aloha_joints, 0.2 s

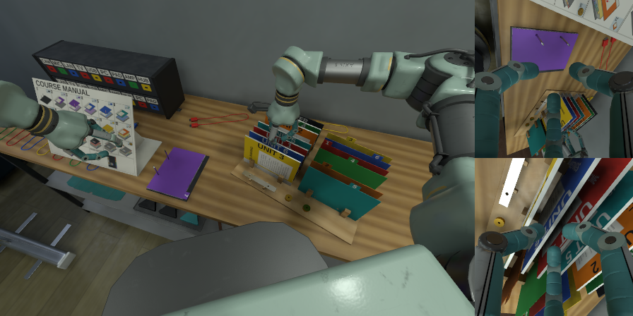R joints 93 45 -100 101 -122 99 -107, 510 -250 180, 2 -2 -100, 67 -74 3, 24, tips 0 -20 147, 17 10 147, -17 10 147. L joints 81 59 -78 106 -116 81 36, 544 255 235, 31 -33 -89, 94 25 23, 40, tips 0 28 147, 24 -14 146, -24 -14 146. Torso joints 425. Base. Head -13 52. Camera 100 -17 653, 60 -14 -79, -23 -97 0
[1.416, 1.025, -1.361, 1.850, -2.030, 1.407, 0.627, 0.28, 0.000, 0.028, 0.147, 0.024, -0.014, 0.146, -0.024, -0.014, 0.146, 1.621, 0.784, -1.744, 1.756, -2.123, 1.725, -1.862, 0.17, 0.000, -0.020, 0.147, 0.017, 0.010, 0.147, -0.017, 0.010, 0.147, 0.425, 0.000, 0.000, 0.000, -0.228, 0.909]

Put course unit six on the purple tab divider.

[1.416, 1.026, -1.361, 1.851, -2.030, 1.407, 0.627, 0.28, 0.000, 0.028, 0.147, 0.024, -0.014, 0.147, -0.024, -0.014, 0.147, 1.571, 0.788, -1.736, 1.724, -2.107, 1.680, -1.876, 0.17, 0.000, -0.021, 0.146, 0.017, 0.010, 0.147, -0.017, 0.010, 0.147, 0.425, 0.000, 0.000, 0.000, -0.227, 0.908]
